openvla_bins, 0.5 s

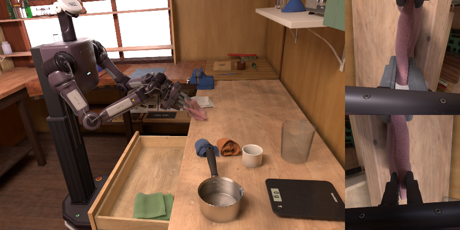R 76 -45 1413, 85 47 24, 53 -73 -43, 10. L 90 -85 1495, 81 59 -1, -53 73 43, 16. Base. Camera 1514, -7 -91 -42

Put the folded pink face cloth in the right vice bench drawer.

100 97 117 132 119 149 13 101 97 117 131 118 149 21 128 128 128
